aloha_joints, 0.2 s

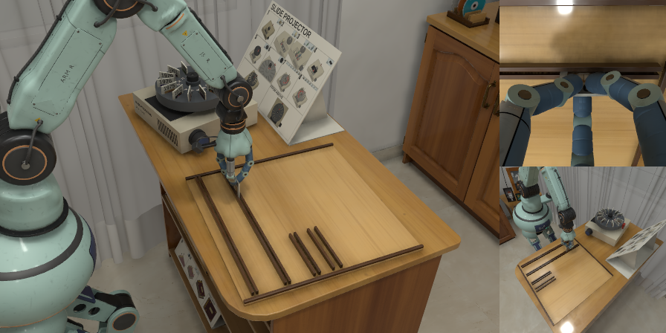R joints 1 23 114 -1 33 -57, 420 -12 60, 0 -1 -100, 56 83 -1, 6, tips 0 -9 147, 10 6 147, -10 5 148. Torso joints 239. Base. Camera 9 -994 918, 33 72 -61, 91 -42 0
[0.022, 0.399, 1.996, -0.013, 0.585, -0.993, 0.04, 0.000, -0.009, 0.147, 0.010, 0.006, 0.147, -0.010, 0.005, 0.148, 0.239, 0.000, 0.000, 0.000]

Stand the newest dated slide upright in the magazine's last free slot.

[0.022, 0.401, 1.997, -0.013, 0.581, -0.993, 0.01, 0.000, -0.009, 0.147, 0.007, 0.003, 0.147, -0.009, 0.006, 0.146, 0.239, 0.000, 0.000, 0.000]
